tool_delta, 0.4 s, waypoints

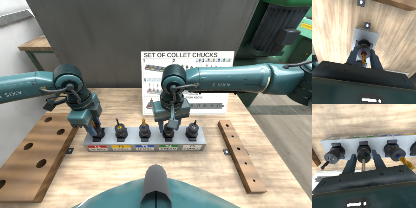R 47 398 287, 1 100 0, -98 1 -18, 46. L -223 397 286, 0 100 0, 1 0 100, 35. Base. Head 0 44. Camera 505, 0 69 72, 100 0 0

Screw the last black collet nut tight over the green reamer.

R500500500500500397500 L500500500500500601489 B500500500
